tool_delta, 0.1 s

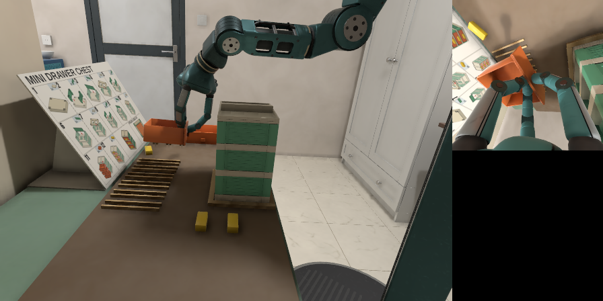R -99 202 659, -29 94 -17, 59 4 -81, 3, tips 0 -6 152, 14 8 151, -6 4 152. Base. Camera 345, 2 38 93, 100 -5 0

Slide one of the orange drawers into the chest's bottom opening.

R456540483492495492497t500514492i485491491m518490488 B500500500
